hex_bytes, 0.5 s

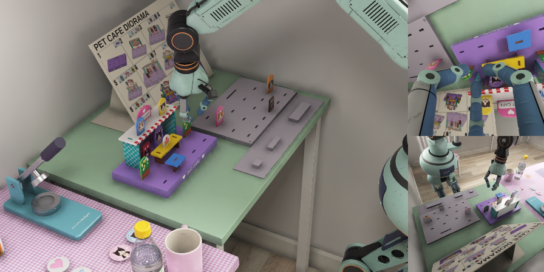R -61 834 1314, 3 98 19, -98 7 -18, 24, tips 0 -20 147, 17 10 146, -17 10 146. Base. Camera 981, -2 57 82, 100 4 0

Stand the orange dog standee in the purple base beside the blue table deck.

44B3BD95C8028BCAD8D51800800800800800800800800800800800800
